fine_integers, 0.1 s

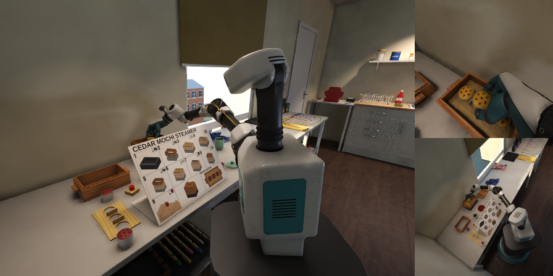R 555 -598 1009, 22 49 -85, 90 -43 -1, 27, tips 15 18 124, 15 74 125, 6 45 62, -10 43 56, -22 42 51. Base. Camera 181 454 1399, 3 -94 -34, -100 -4 1
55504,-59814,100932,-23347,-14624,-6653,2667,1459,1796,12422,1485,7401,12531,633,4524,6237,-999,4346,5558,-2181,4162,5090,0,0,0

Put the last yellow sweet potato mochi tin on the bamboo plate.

55550,-59818,100032,-23349,-14614,-6665,1115,1530,2989,12226,1614,6231,12353,636,4444,6306,-1012,4374,5543,-2138,4163,5085,-2,-7,1
